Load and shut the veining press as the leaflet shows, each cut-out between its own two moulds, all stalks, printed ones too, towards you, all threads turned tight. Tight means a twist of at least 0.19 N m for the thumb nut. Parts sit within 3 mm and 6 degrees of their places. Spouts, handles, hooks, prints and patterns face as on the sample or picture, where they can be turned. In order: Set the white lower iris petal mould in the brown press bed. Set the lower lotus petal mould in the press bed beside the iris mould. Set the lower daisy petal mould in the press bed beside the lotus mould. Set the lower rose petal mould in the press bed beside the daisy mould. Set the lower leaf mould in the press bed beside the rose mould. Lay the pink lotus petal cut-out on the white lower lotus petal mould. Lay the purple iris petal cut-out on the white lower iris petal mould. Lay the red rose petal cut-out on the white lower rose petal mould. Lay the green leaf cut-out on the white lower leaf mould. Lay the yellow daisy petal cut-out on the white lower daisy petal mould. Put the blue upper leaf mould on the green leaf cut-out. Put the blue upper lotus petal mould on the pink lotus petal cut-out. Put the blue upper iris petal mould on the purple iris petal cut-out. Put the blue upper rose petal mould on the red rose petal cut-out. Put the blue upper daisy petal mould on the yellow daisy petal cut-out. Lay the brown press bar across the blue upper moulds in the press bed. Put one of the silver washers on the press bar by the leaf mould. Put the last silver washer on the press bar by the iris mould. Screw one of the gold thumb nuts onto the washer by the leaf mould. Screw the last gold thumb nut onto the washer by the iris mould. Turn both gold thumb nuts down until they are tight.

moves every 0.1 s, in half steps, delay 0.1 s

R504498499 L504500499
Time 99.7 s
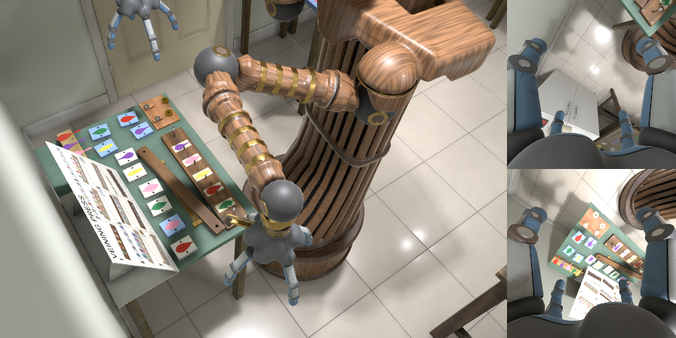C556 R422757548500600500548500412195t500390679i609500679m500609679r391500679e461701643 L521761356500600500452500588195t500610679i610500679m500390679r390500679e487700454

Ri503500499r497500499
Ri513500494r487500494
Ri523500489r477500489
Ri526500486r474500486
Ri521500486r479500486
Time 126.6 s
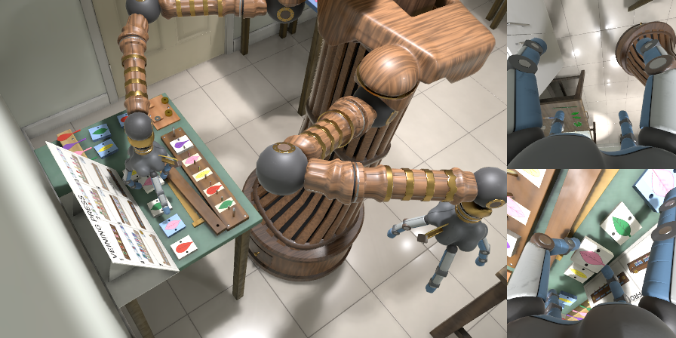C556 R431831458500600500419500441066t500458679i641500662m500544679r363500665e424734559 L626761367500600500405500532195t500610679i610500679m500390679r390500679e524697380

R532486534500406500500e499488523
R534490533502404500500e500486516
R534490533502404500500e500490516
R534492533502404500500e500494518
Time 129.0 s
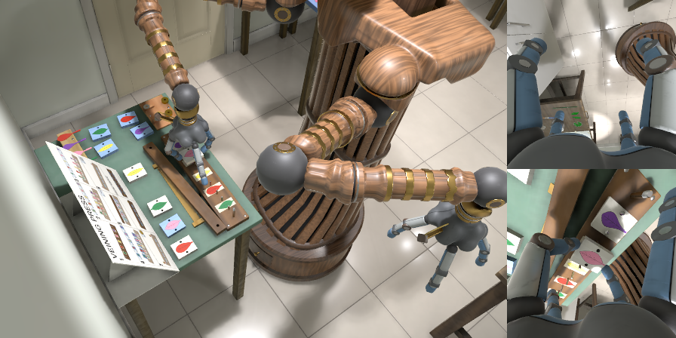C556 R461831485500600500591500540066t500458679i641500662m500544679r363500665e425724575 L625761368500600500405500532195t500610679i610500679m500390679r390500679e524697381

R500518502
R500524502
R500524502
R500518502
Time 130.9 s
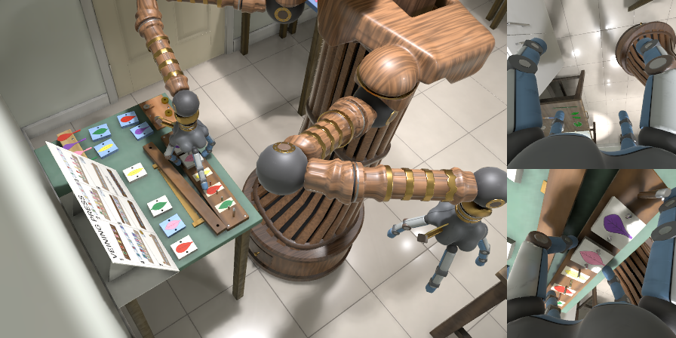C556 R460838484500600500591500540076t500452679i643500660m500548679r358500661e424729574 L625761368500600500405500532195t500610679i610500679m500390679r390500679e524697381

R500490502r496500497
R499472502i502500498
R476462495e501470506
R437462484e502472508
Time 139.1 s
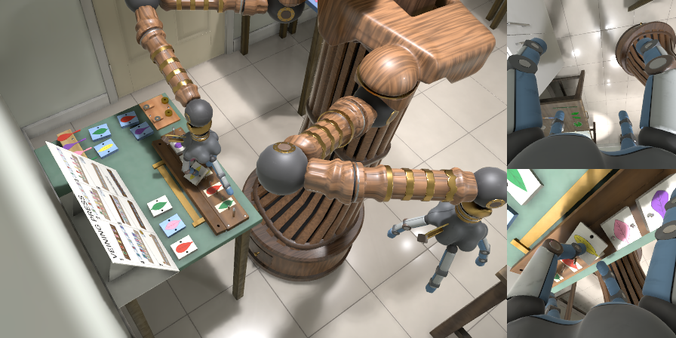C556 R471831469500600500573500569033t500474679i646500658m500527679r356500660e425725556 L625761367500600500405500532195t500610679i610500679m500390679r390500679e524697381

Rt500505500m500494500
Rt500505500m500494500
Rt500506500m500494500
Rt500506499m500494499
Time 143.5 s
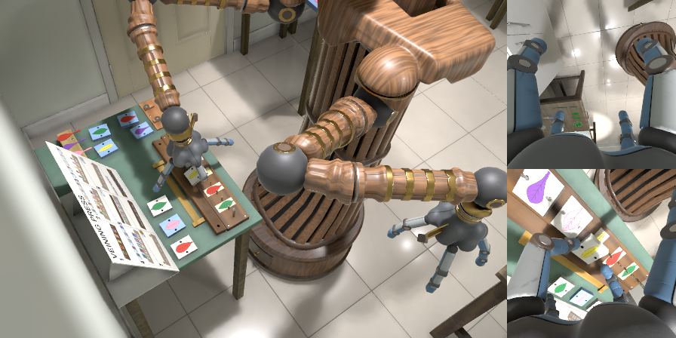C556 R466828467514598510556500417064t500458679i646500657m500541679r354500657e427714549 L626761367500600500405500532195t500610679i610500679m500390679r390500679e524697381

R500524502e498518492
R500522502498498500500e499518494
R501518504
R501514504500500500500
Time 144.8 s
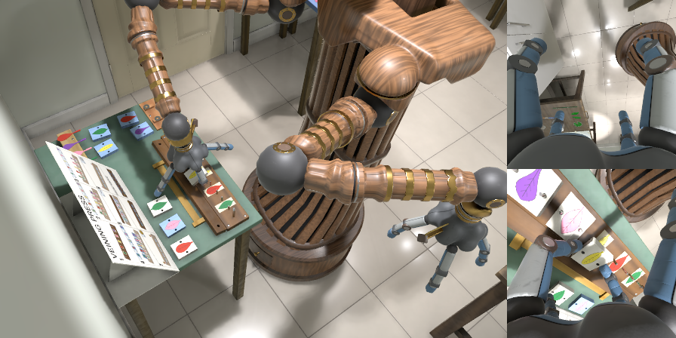C556 R465834466514598510557500418053t500464679i646500657m500537680r354500657e427718548 L625761368500600500405500532195t500610679i610500679m500390679r390500679e524697381

Rt500501499i496500503m500497498r502500502
R501490504i494500505r504500503
R502482501t500503499m500496499r504500504
R502484501i496500503r504500503
Ri496500503r505500504
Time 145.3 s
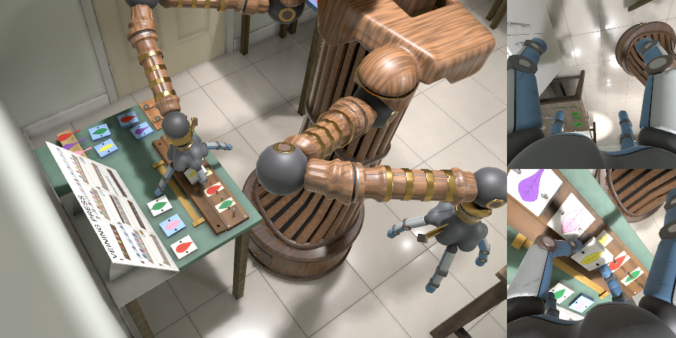C556 R466832466514598510557500418053t500463679i641500662m500536679r358500661e427716548 L625761368500600500405500532195t500610679i610500679m500390679r390500679e524697381

hold
hold
hold
R500498498492500510500
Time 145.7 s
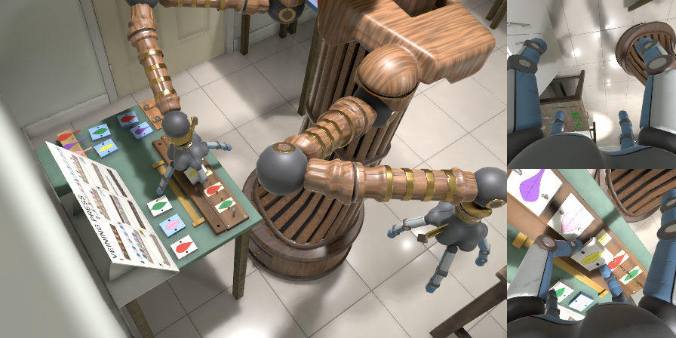C556 R466832466514598510557500418053t500464679i637500664m500536679r362500664e427717549 L625761367500600500405500532195t500610679i610500679m500390679r390500679e524697381

R501500494485500522500e506470492
R504500489482500527500
R503498487480500529500
R504500489480500527500
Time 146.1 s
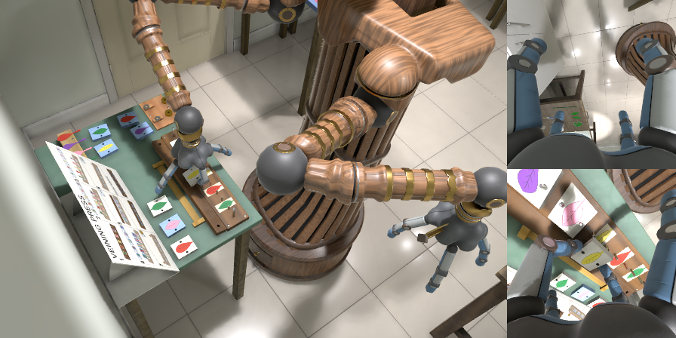C556 R465832463496600498557501418053t500464679i637500664m500536679r362500664e428710546 L626761368500600500405500532195t500610679i610500679m500390679r390500679e524697381

R502500491481500525500e508486480
R501506496487500515500
R501512498494500508500
R502516500
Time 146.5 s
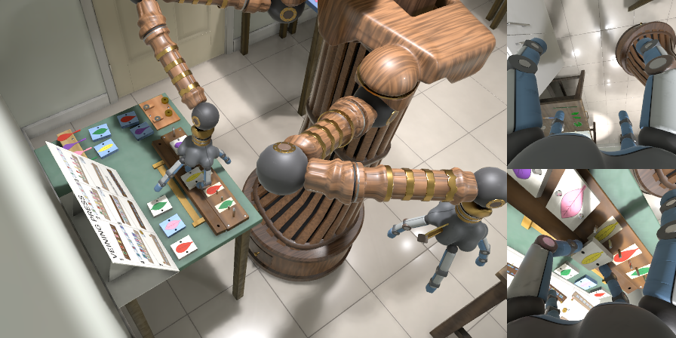C556 R465834461483598488557500418053t500464679i637500664m500536679r362500664e429709543 L626761368500600500405500532195t500610679i610500679m500390679r390500679e524697381

R502514501i499500501r501500501
R501512504
R501510504
hold
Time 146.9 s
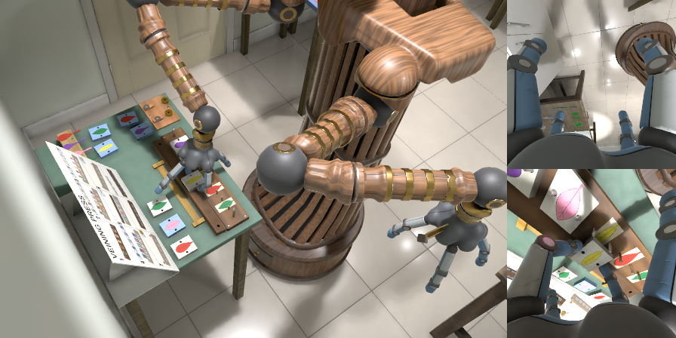C556 R465837461483598488557500418053t500464679i637500665m500536679r363500665e428712543 L625761367500600500405500532195t500610679i610500679m500390679r390500679e524697381

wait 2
Rt500501500m500498500
Rt500501500m500499500
Rt500499500m500501500
Rt500498500m500502500
Rt500497500m500503500
Rt500497500m500503500
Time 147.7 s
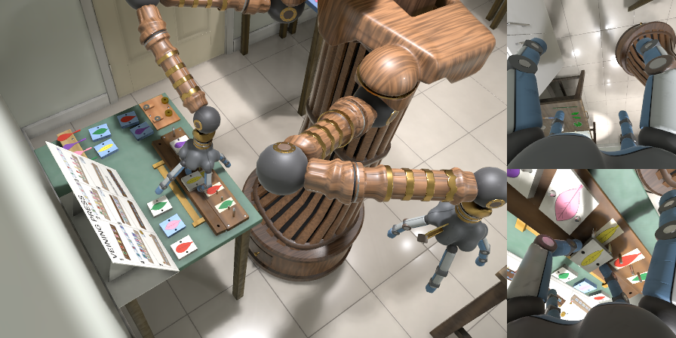C556 R465837461483598488557500418057t500461679i636500665m500538679r363500665e428712543 L625761367500600500405500532195t500610679i610500679m500390679r390500679e524697381

Rt500492500i504500497m500508500r496500497
Rt500492500i507500495m500508500r494500495
Ri507500494r494500494
Ri505500496r496500496
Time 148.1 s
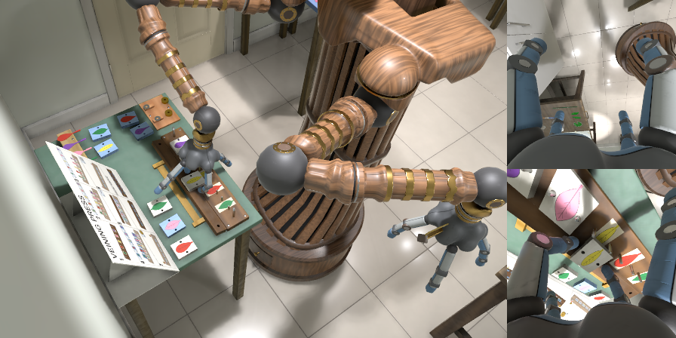C556 R465837461483598488557500418074t500453679i644500660m500546679r359500662e428712543 L625761367500600500405500532195t500610679i610500679m500390679r390500679e524697381

Ri502500498r495500496
Ri505500496r497500497
R500488502i503500497r495500496
R500470502500502500500r495500496
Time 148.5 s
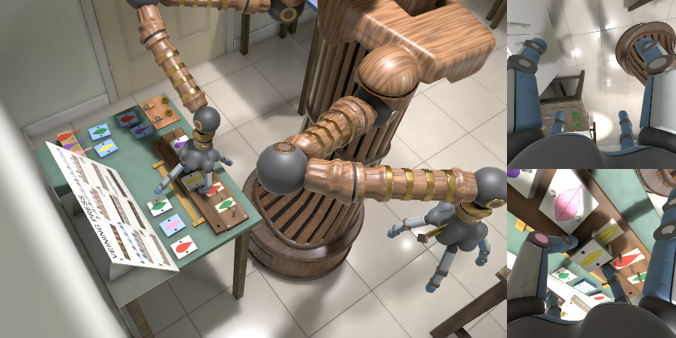C556 R465836461483598488557500418075t500452679i645500658m500547679r359500662e429711543 L625761367500600500405500532195t500610679i610500679m500390679r390500679e524697381

R500458502499522496500r495500496e505474505
R500458502500556492500r497500497e503484503
R500466500499580488500e499504502
R500480498497592486500r498500498e494516508
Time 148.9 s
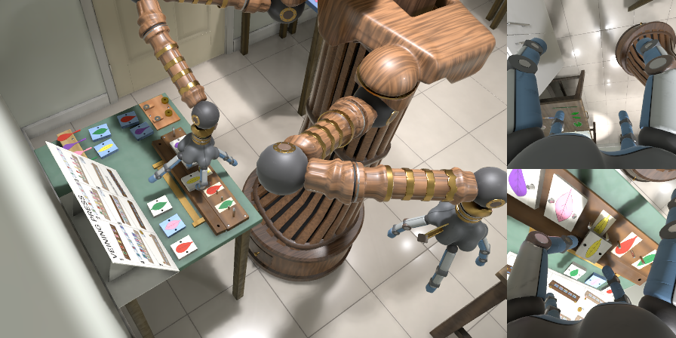C556 R465828461485599494523497403075t500452679i646500657m500547679r357500660e429708544 L626761368500600500405500532195t500610679i610500679m500390679r390500679e524697381

R498490500493594487500r496500496e493520512
R499494502491596488500e493522514
R499498502490588490500
R499502502490576492500e493520516
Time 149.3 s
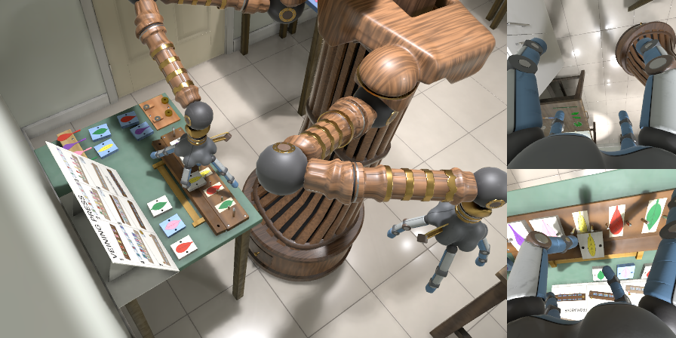C556 R465826461491599496454492412075t500452679i646500657m500547679r357500660e428712547 L625761367500600500405500532195t500610679i610500679m500390679r390500679e524697381

R500508502493560496500
R500514502493538497500
R500514502496520499500
hold
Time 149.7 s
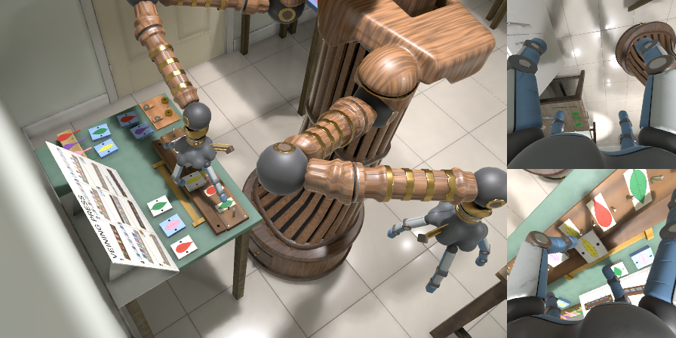C556 R464829461492599494428490432075t500452679i646500657m500547679r357500660e427716549 L626761367500600500405500532195t500610679i610500679m500390679r390500679e524697381

hold
hold
hold
R500502502
R501512504
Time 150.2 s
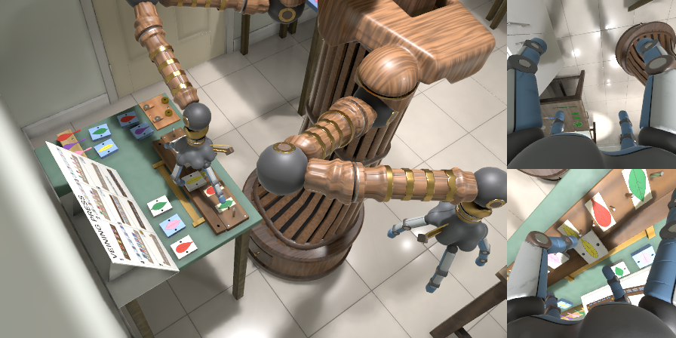C556 R464829461492599494427490432075t500452679i646500657m500547679r357500660e427716549 L626761367500600500405500532195t500610679i610500679m500390679r390500679e524697381

R501520506498502500500
R501524506e500514492
R501524504
R500520502
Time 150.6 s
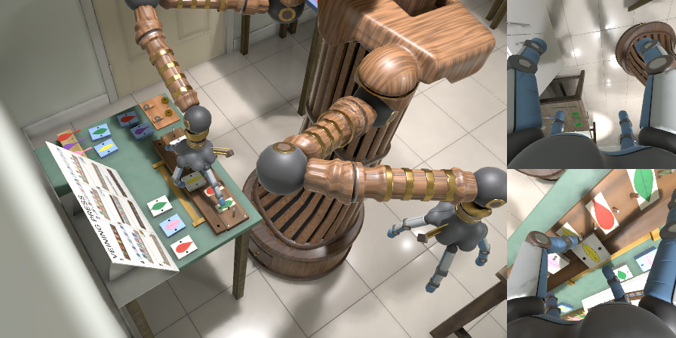C556 R464835461491599494427490433075t500452679i646500657m500547679r357500660e426719548 L625761367500600500405500532195t500610679i610500679m500390679r390500679e524697381

R500514502
R500506502
hold
hold
Rt500506500m500494500r497500498
